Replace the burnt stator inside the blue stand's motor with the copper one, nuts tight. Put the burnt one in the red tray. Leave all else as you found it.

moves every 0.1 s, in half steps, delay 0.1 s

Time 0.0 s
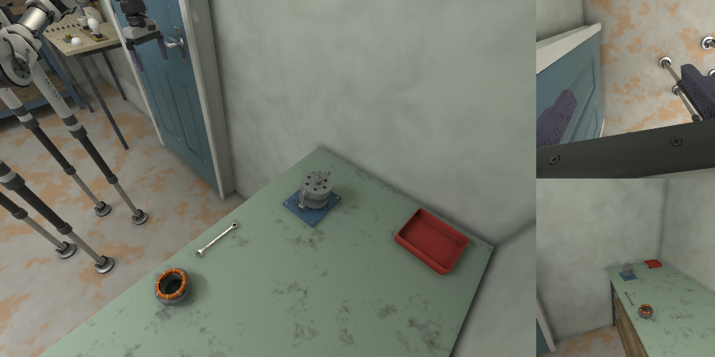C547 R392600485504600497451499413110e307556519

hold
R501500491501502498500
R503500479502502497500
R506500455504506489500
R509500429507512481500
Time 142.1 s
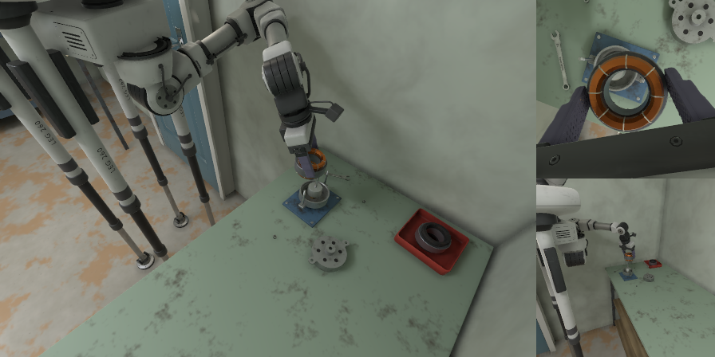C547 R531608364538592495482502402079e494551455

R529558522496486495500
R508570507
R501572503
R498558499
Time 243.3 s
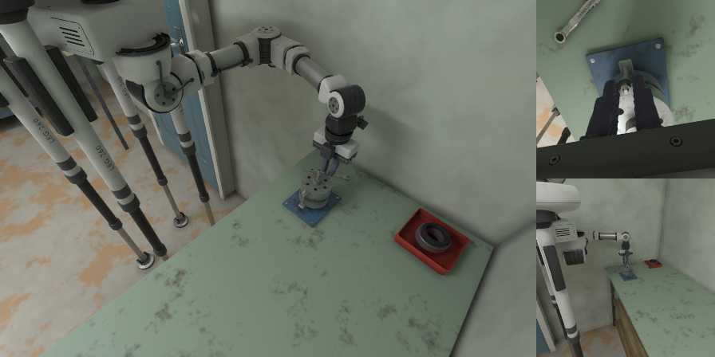C547 R545632378500600501579500439016e499572455

R500500500500388500500
R498500499500430500500
R498500499500476500500
hold
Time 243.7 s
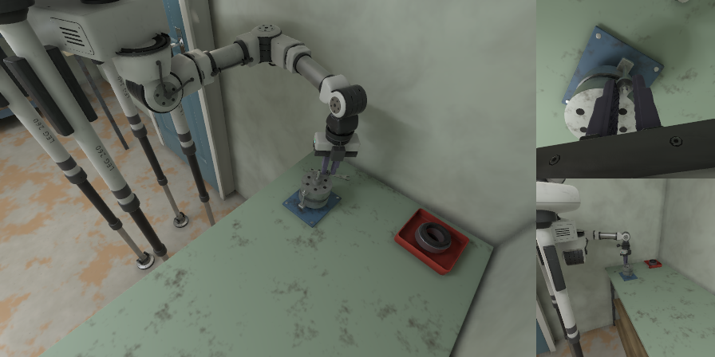C547 R545632378499600501600501499016e499570455

hold
R500498500500502500492
R500498500500510500500
R500500500500548500500
R500502500500588500500
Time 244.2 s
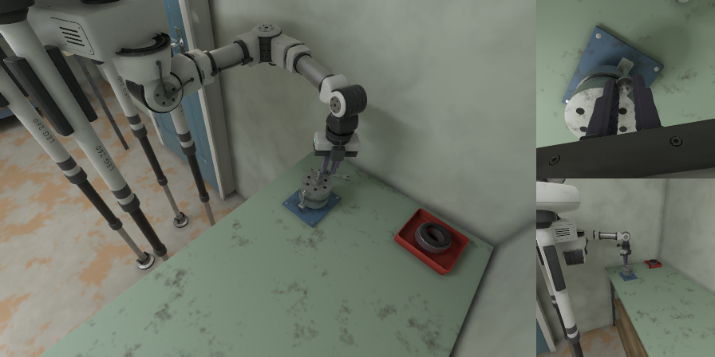C547 R545632378499600501600501496016e499570455

R502500501500606500500
R502500501502608501500
R502500501502610501497e499510502
R502500501500610500500
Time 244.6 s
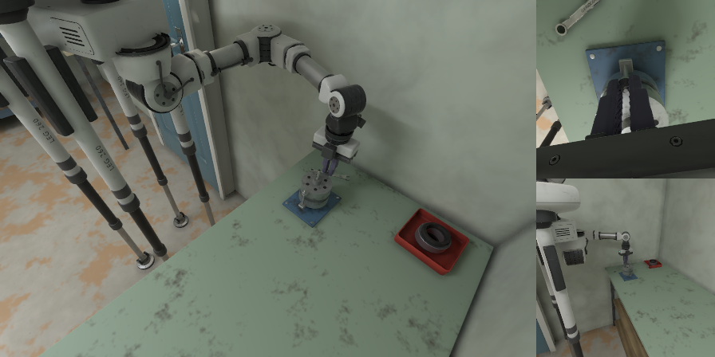C547 R545632378500600502564501423009e499571455

R502500501501610498500
R502500501501610498500
R502500501502610501500
R502500501502608501500
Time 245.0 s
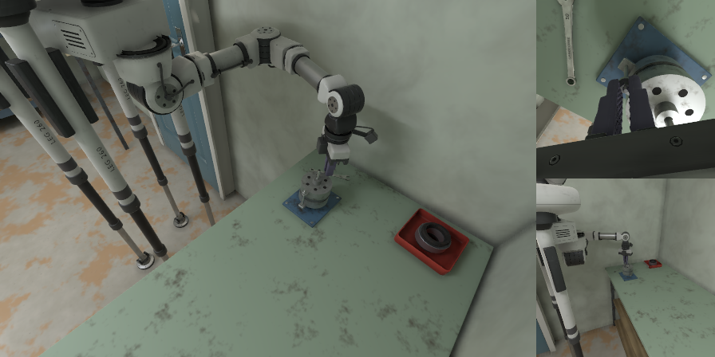C547 R545632378501600500497500400009e499572456

R502500501503608499500
R502500501501610498500
R502500501501610498500
R502500501503610499500e501510503
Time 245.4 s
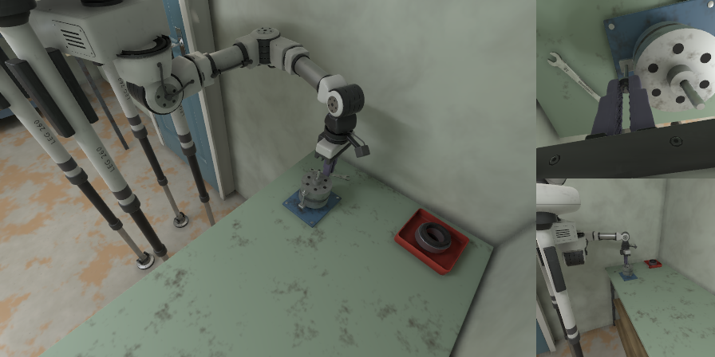C547 R545632378501600499424500435009e499573456

R502500501503610499500
R502500501500610500500
R502500501500610500500
R502500501501610498500e500506500
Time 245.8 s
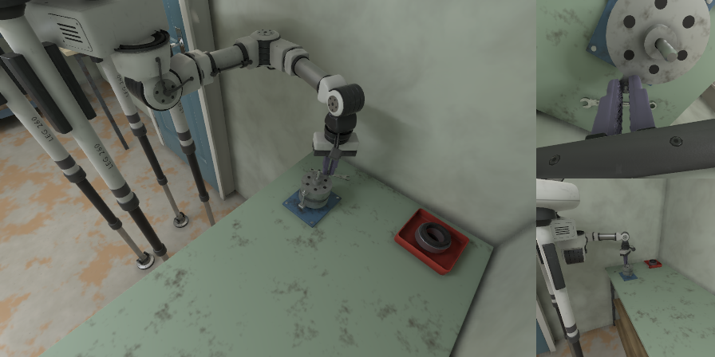C547 R545632378500600498403500522009e499574456

R502500501501610498500
R503500502503610499500
R503500502503608499500
R503500502501608498500e501506498
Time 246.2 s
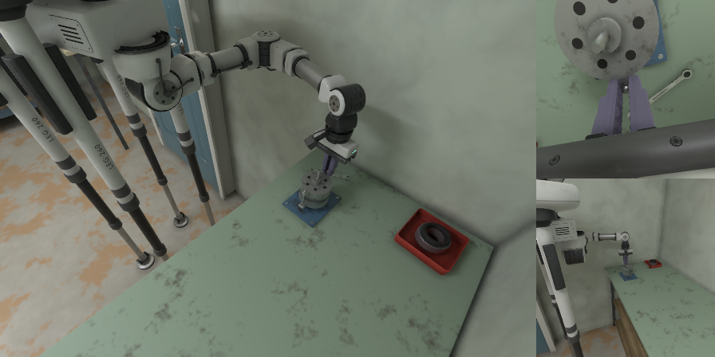C547 R544632378499600498442501582009e499574456

R502500501501610498500
R502500501501610498500
R502500501500610500500
R502500501500602500500
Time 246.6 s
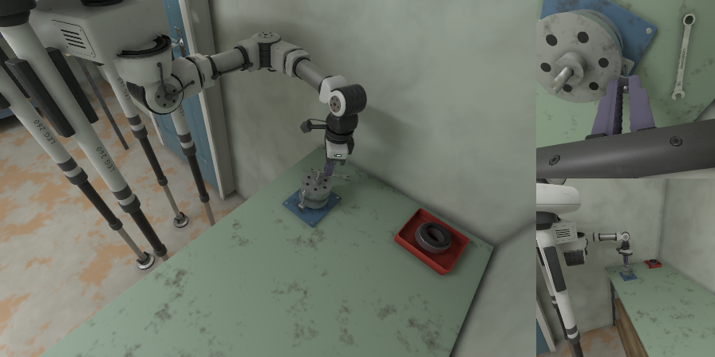C547 R544632378498600499520501598009e499575456

R503500499501564498500
R503500499501524498500
hold
hold
